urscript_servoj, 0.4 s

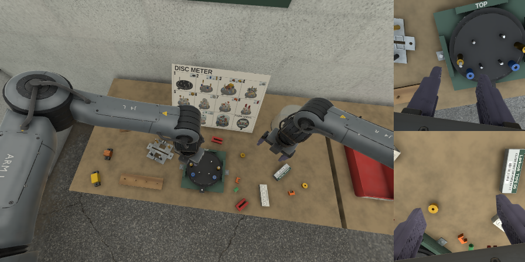R joints 84 44 -109 95 -68 -6 -6, 481 -270 137, 0 0 -100, -56 -83 0, 94. L joints 88 18 -111 105 -69 -7 -27, 398 56 157, 0 -1 -100, -39 -92 0, 47. Torso joints 546. Base. Head 7 66. Camera 219 7 836, 40 5 -91, 12 -99 0
servoj([1.4707, 0.7755, -1.8951, 1.6495, -1.1795, -0.1012, -0.1083]) # right
rq_move(0) # right
servoj([1.5388, 0.3057, -1.9448, 1.8279, -1.2000, -0.1258, -0.4641]) # left
rq_move(126) # left
set_torso([0.546])
set_base([0.000, 0.000, 0.0000])
set_head([0.1229, 1.1523])

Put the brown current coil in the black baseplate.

servoj([1.4673, 0.7730, -1.8965, 1.6454, -1.1759, -0.1027, -0.1098]) # right
servoj([1.5682, 0.6274, -1.9742, 1.9651, -1.1936, -0.1490, -0.5346]) # left
set_torso([0.550])
set_base([0.000, 0.000, -0.0001])
